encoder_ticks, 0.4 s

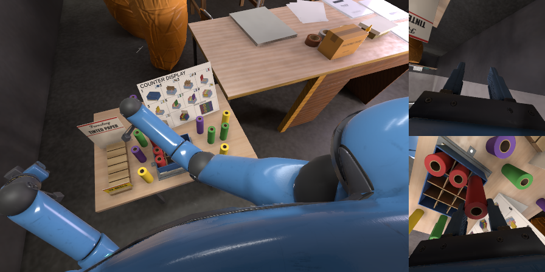R joints -33 35 72 -9 -104 76, 570 59 1065, 11 -11 -99, 72 69 1, 40. L joints 32 -3 133 0 -78 0, 474 458 1189, 68 41 -60, -52 86 0, 47. Torso joints 845. Base. Camera 93 -23 1755, 48 -17 -86, -34 -94 0
1676,2443,2863,1947,865,2918,40,2410,2018,3566,2054,1163,2043,47,845,0,0,2048

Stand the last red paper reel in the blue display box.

1675,2430,2752,1950,989,2937,31,2410,2017,3567,2054,1163,2042,47,845,0,0,2048
